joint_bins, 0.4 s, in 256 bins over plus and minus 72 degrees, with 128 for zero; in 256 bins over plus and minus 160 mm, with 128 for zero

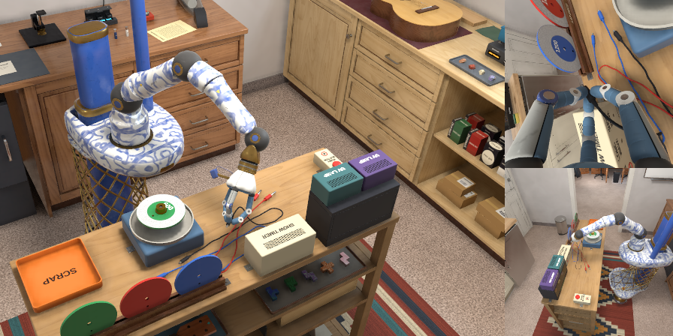R joints -20 46 -15 74 -37 57 -80, 665 -49 154, 27 -63 -73, -24 69 -68, 6, tips 0 -11 143, 9 6 145, -10 6 145. Torso joints 541. Base. Camera 1576 -861 1385, -55 53 -64, 67 74 5

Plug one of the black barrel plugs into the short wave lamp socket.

109 120 127 133 122 125 133 57 128 128 128 128 128 127 128 128 126 128 128 128 128
